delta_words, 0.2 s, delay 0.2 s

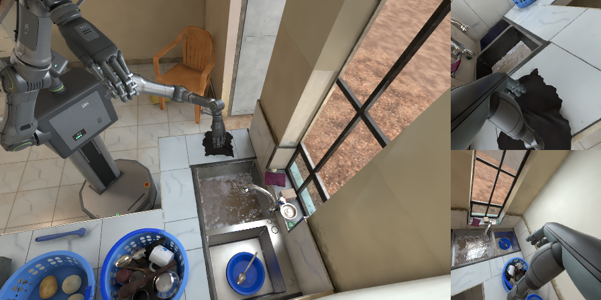R -271 444 532, 0 100 0, 84 0 -55, 114, tips 18 -13 147, 25 124 148, 5 125 149, -15 125 145, -33 123 122. L 32 1265 998, -1 98 19, -16 -19 97, 110, tips 18 8 148, 25 -120 149, 4 -120 149, -15 -121 145, -33 -116 126. Camera 2103, 7 81 58, 100 -8 0

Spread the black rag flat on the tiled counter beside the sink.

R right 0 L down 7 tipaway 0 open 1t500500500i500500499m500499500r500500500l499497498
